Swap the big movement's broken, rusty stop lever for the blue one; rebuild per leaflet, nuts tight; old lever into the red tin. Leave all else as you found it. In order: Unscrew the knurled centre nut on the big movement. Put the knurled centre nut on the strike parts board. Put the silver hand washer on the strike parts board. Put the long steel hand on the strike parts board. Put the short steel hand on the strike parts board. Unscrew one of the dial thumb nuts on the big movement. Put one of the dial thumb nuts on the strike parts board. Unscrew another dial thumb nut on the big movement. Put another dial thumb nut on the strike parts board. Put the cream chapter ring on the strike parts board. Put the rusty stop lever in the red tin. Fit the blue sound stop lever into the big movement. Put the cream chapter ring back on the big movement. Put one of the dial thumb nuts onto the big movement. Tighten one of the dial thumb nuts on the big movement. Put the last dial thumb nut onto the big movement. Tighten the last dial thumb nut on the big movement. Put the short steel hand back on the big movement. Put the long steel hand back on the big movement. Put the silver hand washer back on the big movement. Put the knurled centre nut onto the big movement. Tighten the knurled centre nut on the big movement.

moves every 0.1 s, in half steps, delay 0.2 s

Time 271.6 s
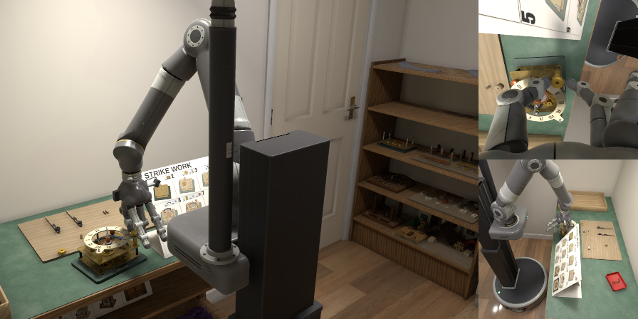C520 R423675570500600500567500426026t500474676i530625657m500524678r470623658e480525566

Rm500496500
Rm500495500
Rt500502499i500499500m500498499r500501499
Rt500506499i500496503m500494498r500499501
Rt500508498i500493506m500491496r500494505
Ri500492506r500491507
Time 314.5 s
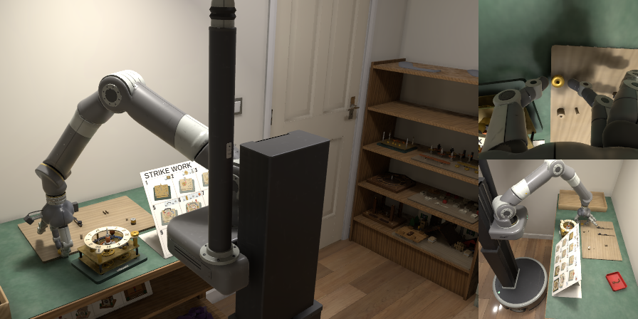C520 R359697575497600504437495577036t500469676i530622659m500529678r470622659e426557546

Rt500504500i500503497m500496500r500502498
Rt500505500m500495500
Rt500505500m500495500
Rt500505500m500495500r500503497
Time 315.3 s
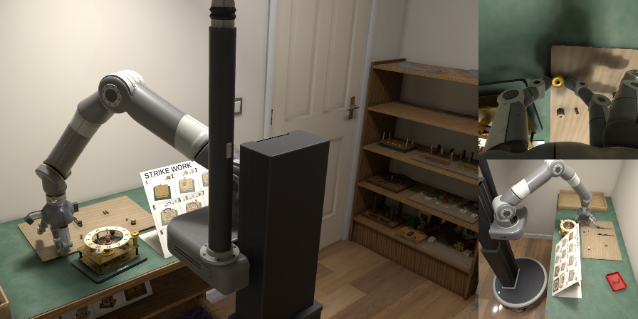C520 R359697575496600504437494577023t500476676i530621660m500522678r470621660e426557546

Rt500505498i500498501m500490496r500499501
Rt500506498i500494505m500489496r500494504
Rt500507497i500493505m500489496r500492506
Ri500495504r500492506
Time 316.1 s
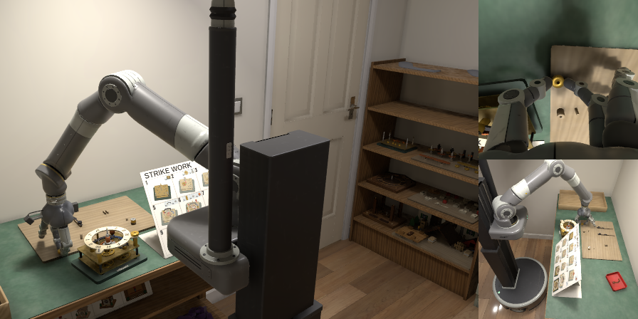C520 R359697575496600504437494577020t500477676i530609670m500520678r470609669e426557546

Rr500505497
Rr500505497
Ri500502499r500505497
Rr500505497
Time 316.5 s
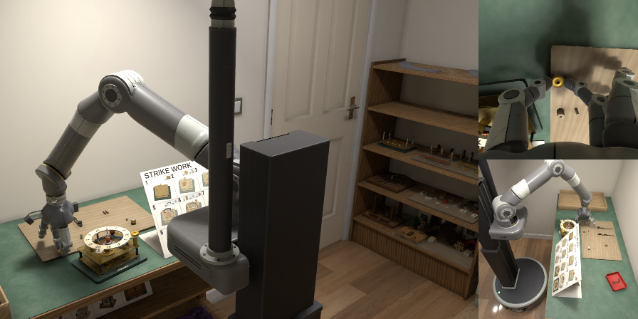C520 R359697575496600504437494577020t500477676i530609670m500520678r470610669e426557546

Rr500504497
Ri500502499
hold
hold
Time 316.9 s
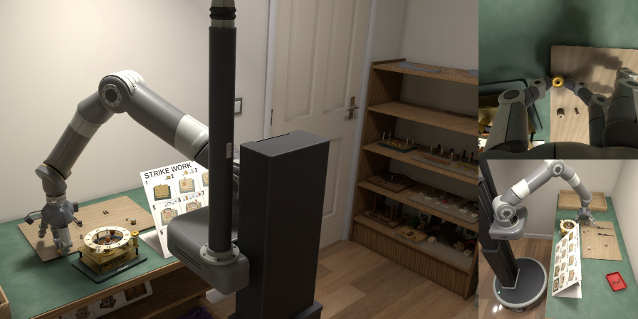C520 R359697575496600504437494577020t500477676i530611668m500520678r470614666e426557546

hold
R500490500
R500478500
R502462500
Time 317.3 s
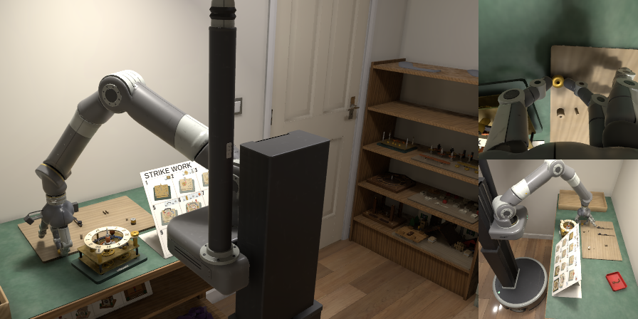C520 R359697575496600504437494577020t500477676i530610669m500520678r470613667e426557546

R502448499498498500500
R505434497498488500500
R510424494500476500500
R522420487500450498500
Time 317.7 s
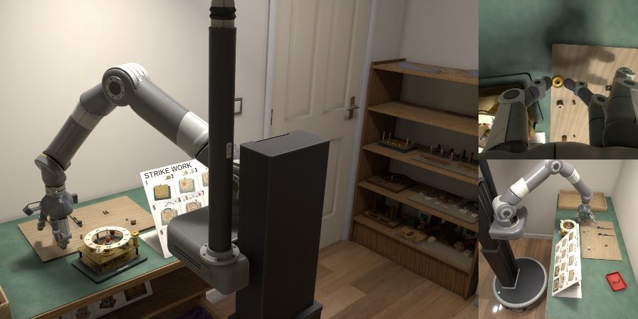C520 R359687575496600504435495576020t500477676i530610669m500520678r470613667e429552545

R532422477500426498500
R538438476500416500500
R539456474499410498500
R539472474499408498500
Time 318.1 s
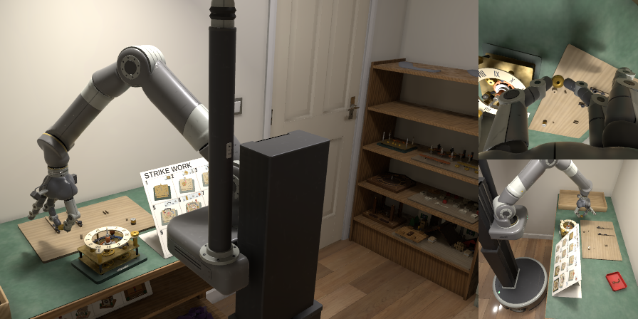C520 R364670571494600502409494541020t500477676i530610669m500520678r470613667e440540546

R539482472500408498500
R539488472500408498500
R539492472499408498500
R539496474499408498500
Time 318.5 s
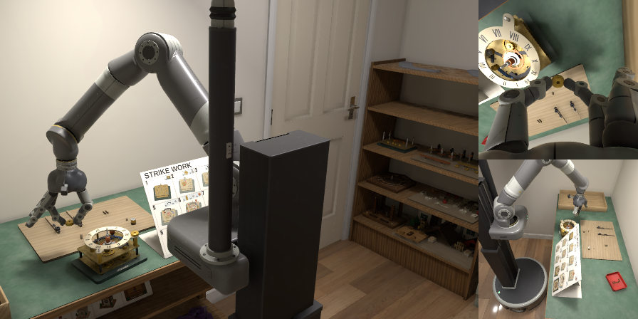C520 R373664565494600499404494472020t500477676i530610669m500520678r470613667e450532550

R537498474500408500500
R537498472500408500500
R539500472498408500500
R537500472499410498500
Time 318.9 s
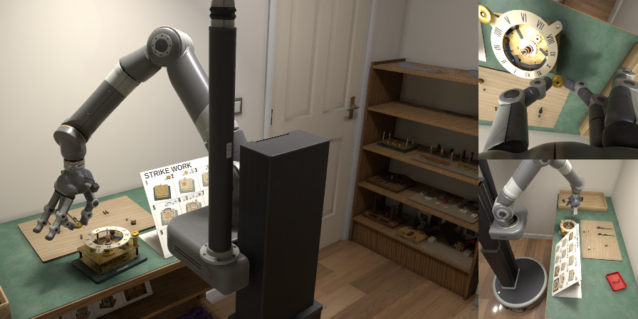C520 R382663559497600496446495416020t500477676i530610669m500520678r470613667e458529554

R537500472500410498500
R537502472500408500500
R539502472500408500500
R539506474500408500500
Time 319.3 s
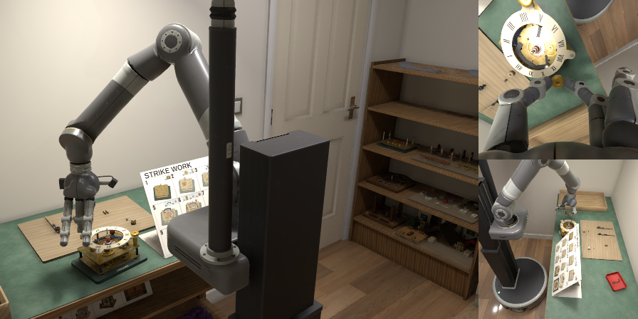C520 R390663552501600495515495401020t500477676i530610669m500520678r470613667e463528557

R537512474500412500500
R530526476500428498500
R522534483499448498500
R510524490498472500500
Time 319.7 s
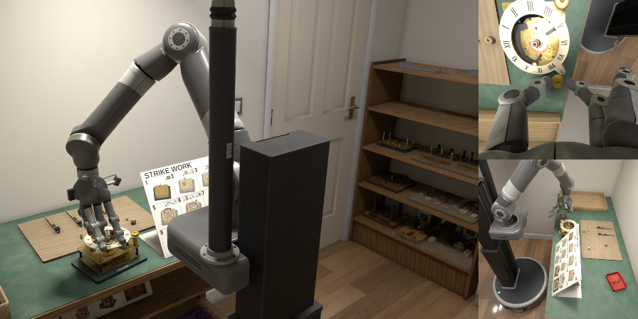C520 R399665546503600497574495433020t500477676i530610669m500520678r470613667e467528560

R503508497500492500500
hold
hold
R497510503
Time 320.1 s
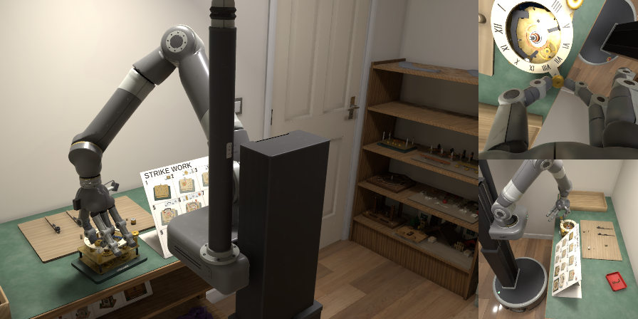C520 R401670544505600497585494448020t500477676i530610669m500520678r470613667e465530562

R497520503
R498520501
R498514501
R500506500
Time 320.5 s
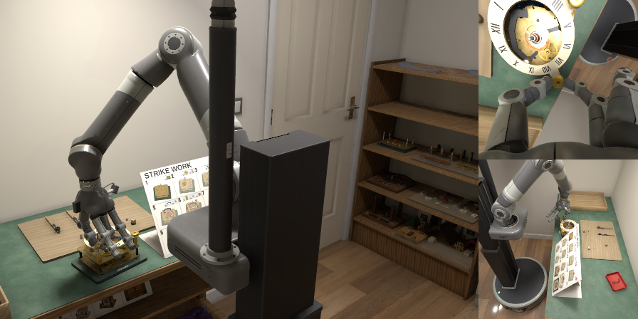C520 R400673545505600497585494447020t500477676i530610669m500520678r470613667e463531563

hold
hold
hold
R500502500
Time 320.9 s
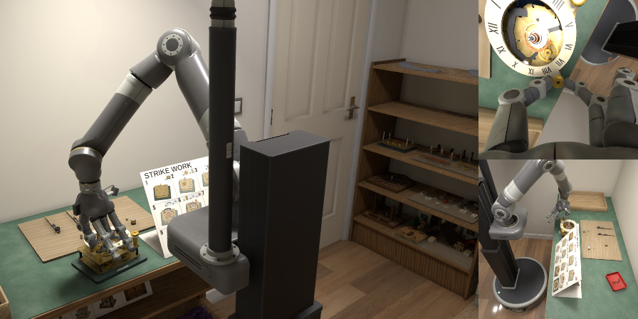C520 R400674545505600497585494447020t500477676i530610669m500520678r470613667e462532563

R500504500
R500504500
hold
hold
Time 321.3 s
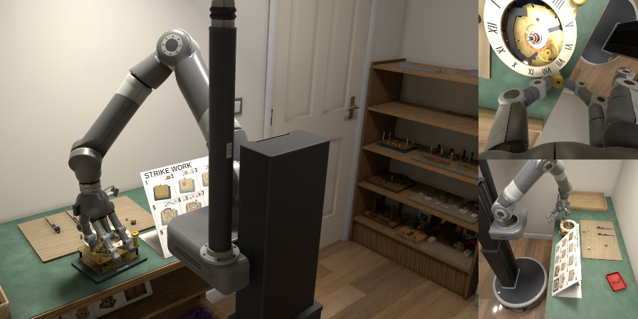C520 R400675545505600497585494447020t500477676i530610669m500520678r470613667e461532563

hold
R502500499501504502500
R502500499503516505500
R500500498505548505500
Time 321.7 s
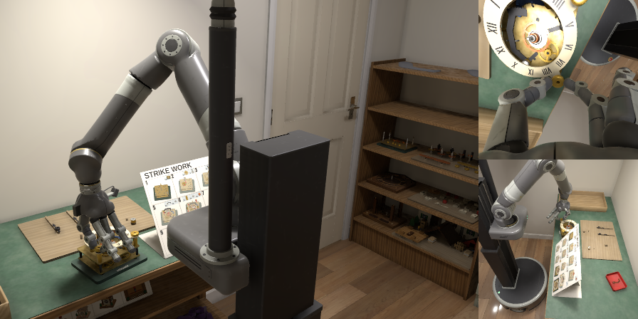C520 R400675545504600497585495447020t500477676i530610669m500520678r470613667e461533564

R500500498505580505500
R500500498503596503500
R500500498502600500500
R498502500500600500500
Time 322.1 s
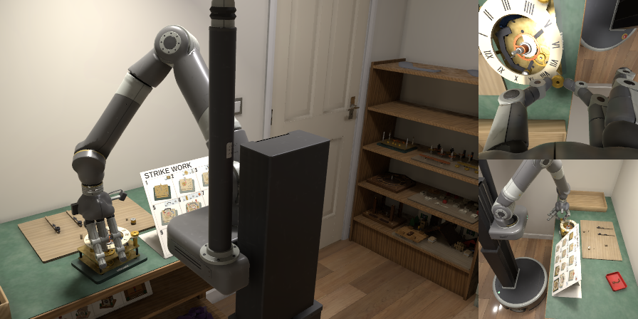C520 R400675545500600500553500415020t500476676i530610669m500520677r470613667e461529558

R498500500500598500500
R498500500500600500500
R498500500500600500500
R498500500500600500500
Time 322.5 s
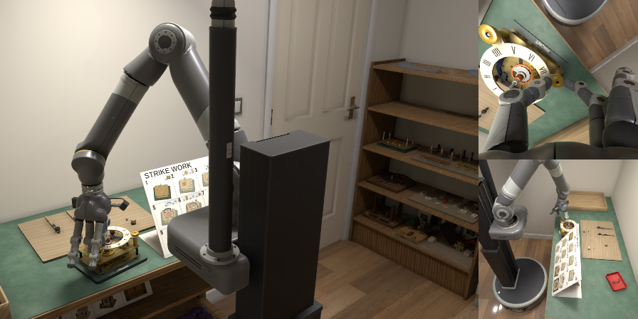C520 R400675545500600500479500402020t500476676i530610669m500519677r470613667e459527551

R498500500500600500500
R498500500500598500500
R498500500500598502500
R498500500500600502500
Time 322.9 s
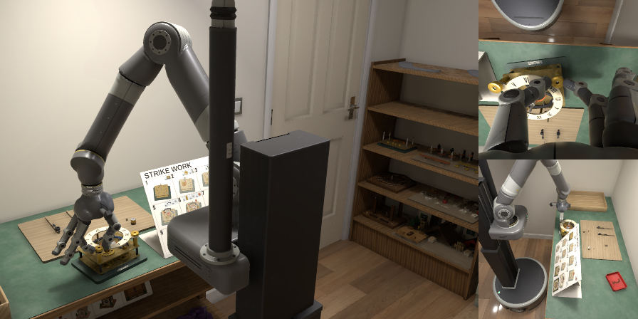C520 R400675545500600500416500445020t500476676i530610669m500519677r470613667e457525544

R498500500500600500500
R498500500500600500500
R498500500500598500500
R498500500500598500500
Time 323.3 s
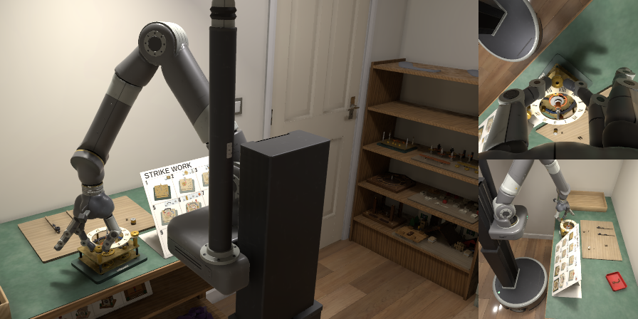C520 R400675545500600500402500519020t500476676i530610669m500519677r470613667e456525537

R498500500500600500500
R498500500500600502500
R498500500500600502500
R498500500500598500500
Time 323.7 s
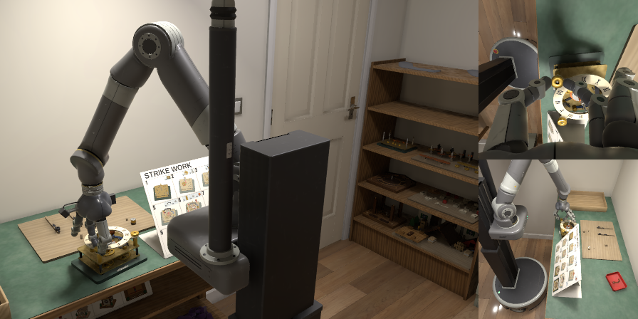C520 R400675545500600500444500583020t500476676i530610669m500519677r470613667e454524530

R498502500500598500500
R498502500500600500500
R500500500500600500500
R500500500500600500500
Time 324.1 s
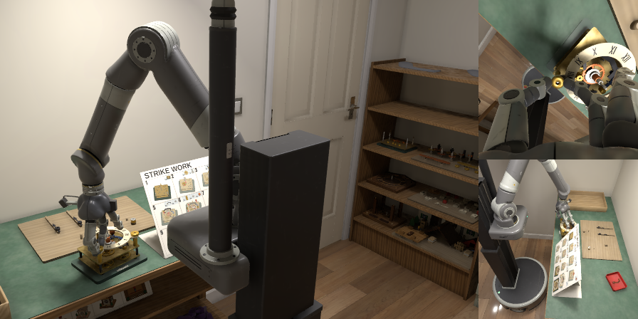C520 R400675545500600500517500599020t500476676i530610669m500520677r470613667e452525524

R498502500500600500500
R498502500500598500500
R500500500500594500500
R500500500500560500500
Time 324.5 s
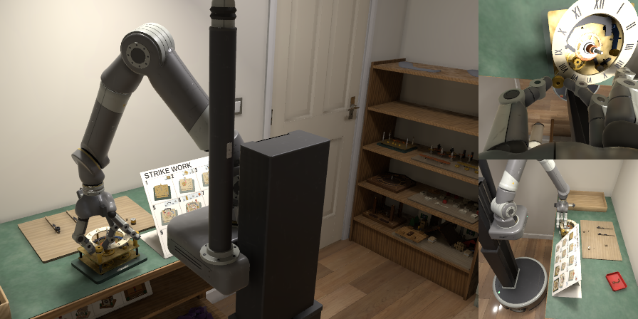C520 R400675545500600499581500558020t500477676i530610669m500520678r470613667e450526516

R500502500500522500500
hold
R500500500
Rt500505498m500491497r500502499
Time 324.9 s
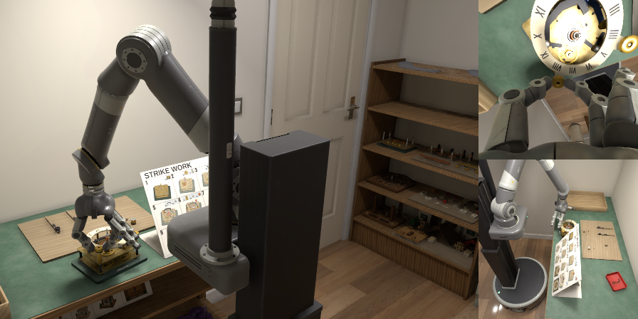C520 R400675545500600499597500524020t500477676i530610669m500520678r470613667e449527511

Rt500502499i500501500m500497499r500501500
R500498500500498500500t500499500m500501500
R500494500500482500500t500498500m500502500
R501494502500462500500t500497500i500500501m500503500
R503496503500432500500t500496500i500498501m500503500
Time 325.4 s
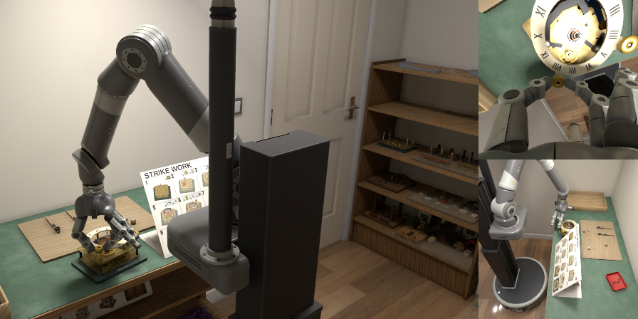C520 R400675545500600499597500525022t500476676i530610669m500521678r470613667e449527511

R502500500500408500500t500495500i500506496m500504500r500506495
R500500502500398500500i500510492r500507495
R500500502500394500500m500502500r500509492
R500500500500394500500i500507495r500509493
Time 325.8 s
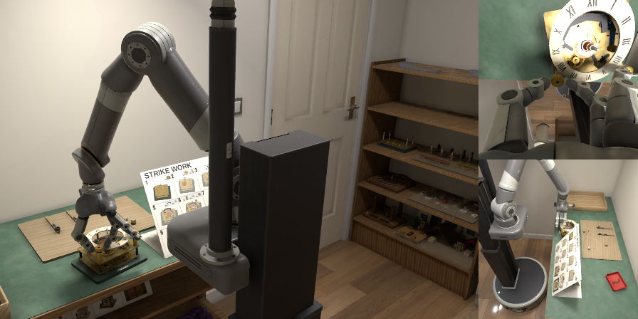C520 R401674545500600500573500568030t500472676i530608670m500525678r470613667e451525516

R500500500500396500500i500505496m500501500r500507494
R498500500500396500500i500505496
R498498500500396500500i500506494r500502498
R500498500500396500500i500505495
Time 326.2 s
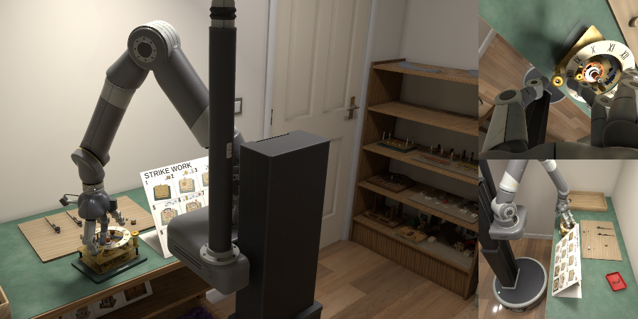C520 R401674546500600500500500600034t500470676i530618663m500527678r470622659e453524524

R500500500500396500500i500504496
R500500500500396500500i500503497
R500500500500396500500i500503497
R500500498500396500500
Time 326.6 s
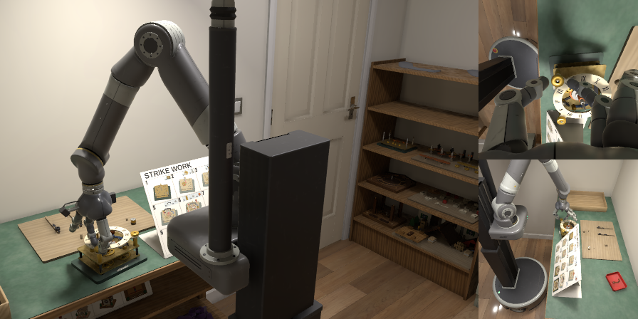C520 R400674545500600500427500568034t500470676i530620661m500527678r470624657e455524531

R500500498500396500500i500503497
R500500500500396500500i500503497
R500500500500396498500i500503497
R502500500500396498500
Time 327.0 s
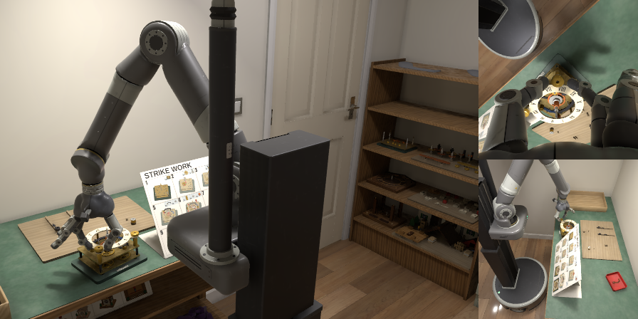C520 R400674545499600500400499494034t500470676i530618663m500527678r470624657e457524538

R500502498500396500500i500505496
R502500499500396500500
R502500499500396500500
R502500500500396500500i500505496
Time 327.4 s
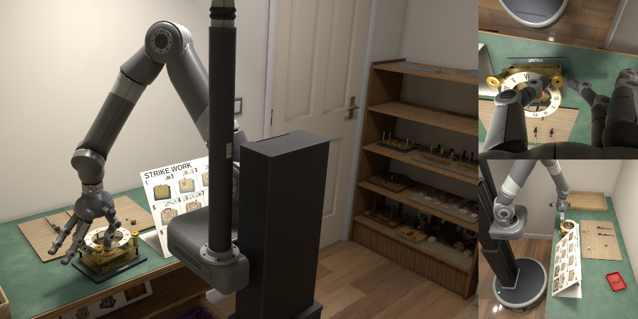C520 R400674545500600500436500423034t500470676i530616664m500528678r470624657e459525545

R502500500500396500500i500505496
R502500500500396500500
R502502500500396500500
R500504500500396500500i500502498
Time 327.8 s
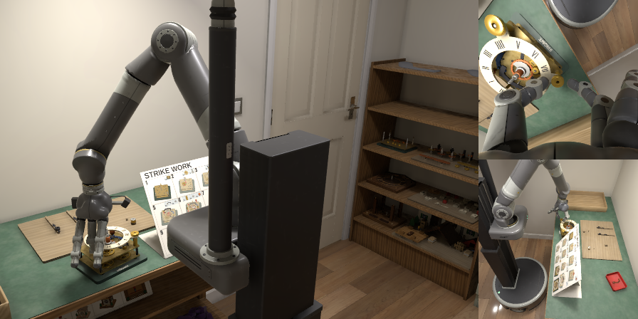C520 R401674545500600500522500402034t500470676i530623658m500528678r470624657e462527555

R500504502500400500500
R500502500500436500500
R500500500500478500500
hold
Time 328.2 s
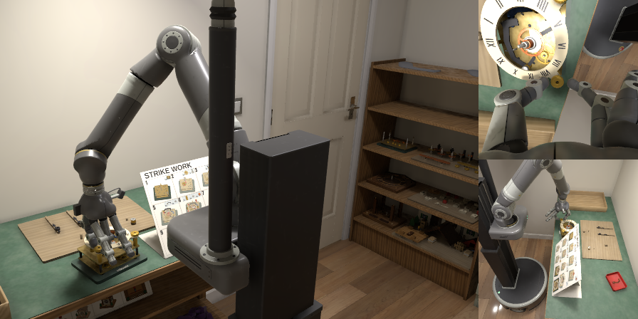C520 R401675545500600500580500440034t500470676i530623659m500528678r470624657e463530561

hold
Rt500504500i500502498m500497500
Rt500506500m500495500
hold
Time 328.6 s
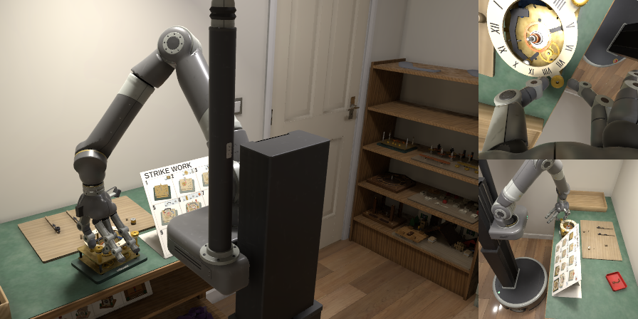C520 R401675545500600500585500448034t500470676i530623659m500528678r470624657e463530562

Rt500506500m500495500
R502500500t500501500m500495500
Rm500495500
Rt500503499m500498499
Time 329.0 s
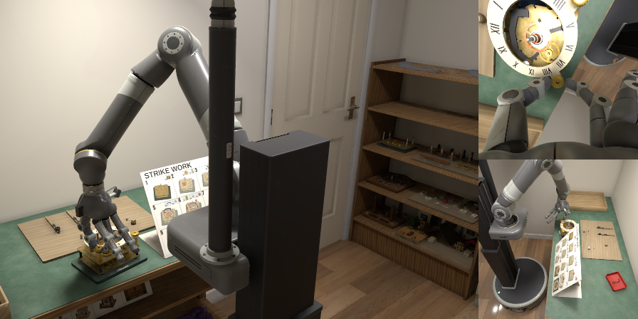C520 R401675545500600500585500448024t500475676i530622660m500523678r470624657e463530561

Rt500507498i500501499m500495498r500497503
Rt500510497i500496503m500492497r500493506
Ri500492506r500493506
Ri500492506m500491497r500492506
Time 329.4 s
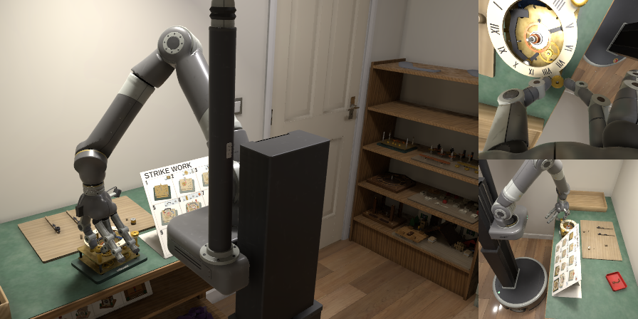C520 R401675545500600500585500448022t500475676i530621660m500520678r470623658e463530561

Ri500495503r500492506
Ri500499501r500492506
Ri500502499r500504497
Ri500502499r500505497
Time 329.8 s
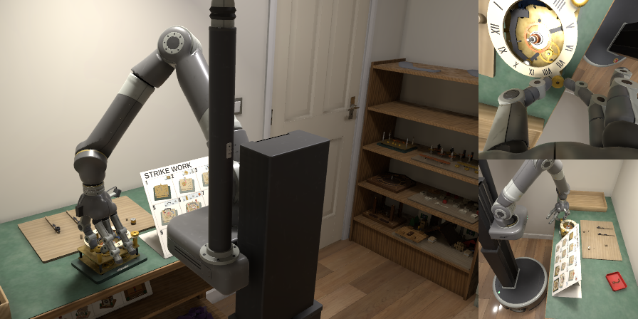C520 R401675545500600500585500448021t500476676i530606672m500520678r470612667e463530561

Ri500502499
Ri500502499r500504497
Rr500502498
hold
Ri500502499r500502499
hold
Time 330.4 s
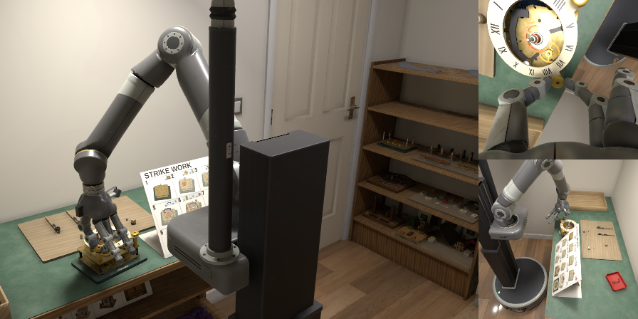C520 R401675545500600500585500448021t500476676i530609670m500520678r470619662e463530561

hold
hold
R502500499500544500500
R500500498500588500500e488486464
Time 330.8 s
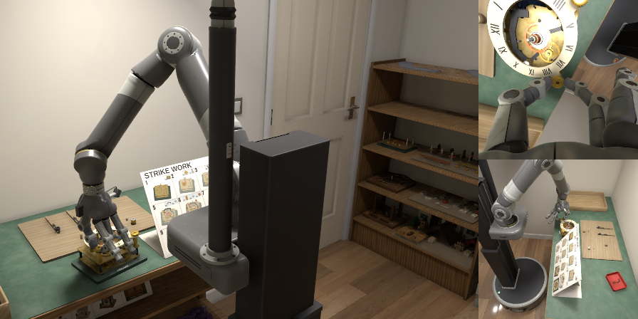C520 R401675545500600500585500448021t500476676i530610669m500520678r470620661e463530561

R500500498500600500500
R500500498500602500500
R500500498500602500500
R499500498500602500500
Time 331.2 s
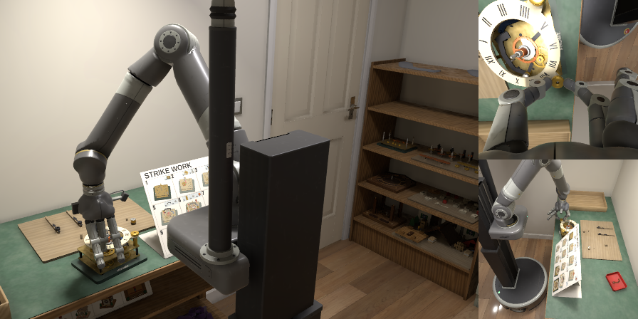C520 R401675545500600500548500412021t500476676i530611668m500520678r470619662e461528556

R498500500500600500500
R500500500498600500500
R500500500498600500500
R498500500500600500500
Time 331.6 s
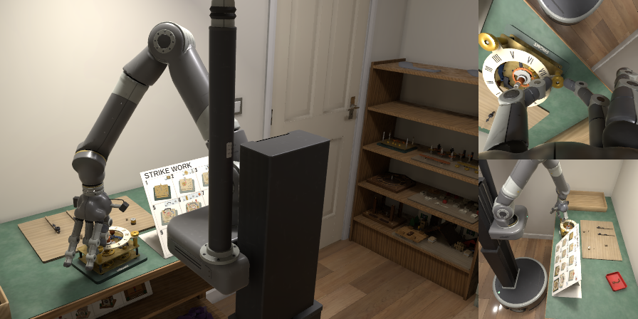C520 R400675545500600500471500404020t500476676i530611668m500520678r470619662e459526548

R498500500500600500500
R500500502500600500500
R500500502500600500500
R500500502500602500500
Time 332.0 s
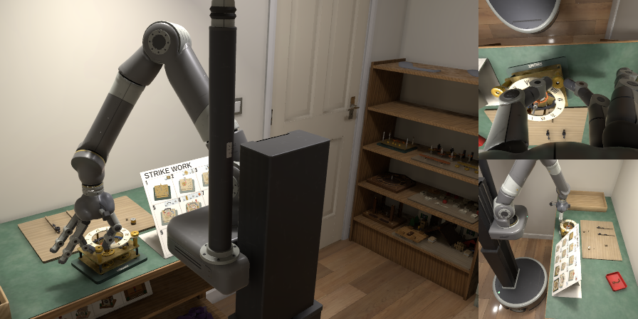C520 R400675545500600500412500452020t500477676i530611668m500520678r470619662e457525542

R500500502500600500500
R500500502500600500500
R500500502500600500500
R501500502500600500500
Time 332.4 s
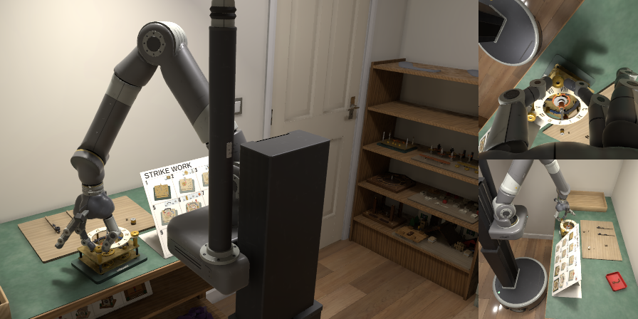C520 R400675545500600500404500528020t500477676i530611668m500520678r470619662e455524535

R501500502500600500500
R501502502500600500500
R501502502502600500500
R502500500502600500500
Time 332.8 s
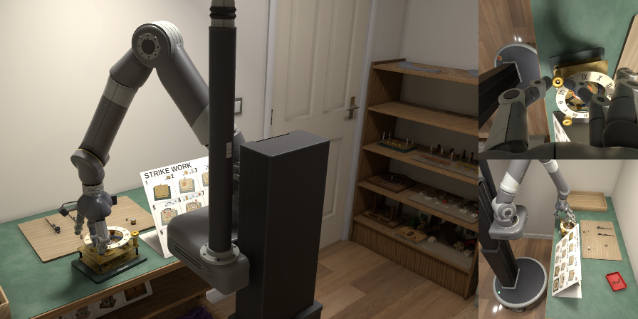C520 R400675545500600499452501588020t500477676i530611668m500520678r470619662e453524529

R502500500500600500500
R502502500500600500500
R502502500500600500500
R504500501500600500500
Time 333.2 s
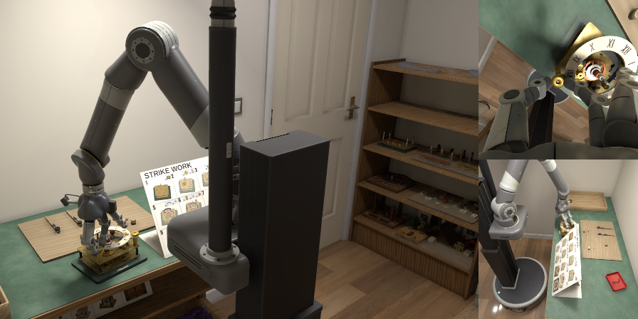C520 R400675545500600500528500596020t500477676i530611668m500520678r470619662e451525521

R502500500500600500500
R502502500500594500500
R502502500500558500500
hold
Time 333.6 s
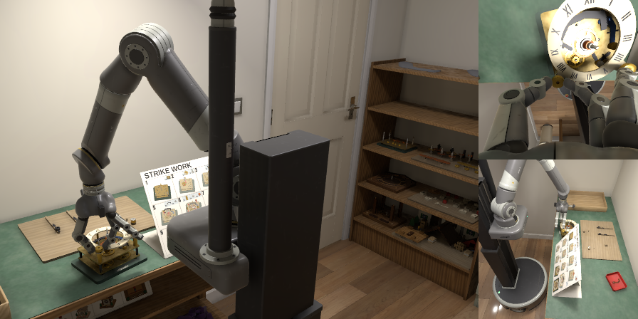C520 R401675545500600499587500549020t500477676i530611668m500520678r470619662e449526513

R502500500
hold
Rt500506498i500501499m500493498
R502498500t500502499m500498499
